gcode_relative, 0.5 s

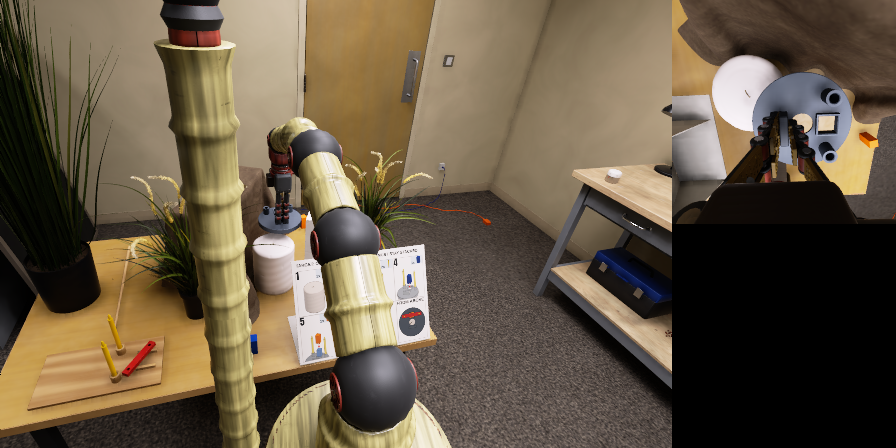R 821 149 239, 1 0 -100, 98 19 1, 11. Base. Camera -303 134 943, 83 -13 -54, -11 -99 7

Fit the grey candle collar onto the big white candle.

G91 G1 X-79.2 Y15.1 Z-6.3 A0.4 B-0.1 C-0.5 S0.0
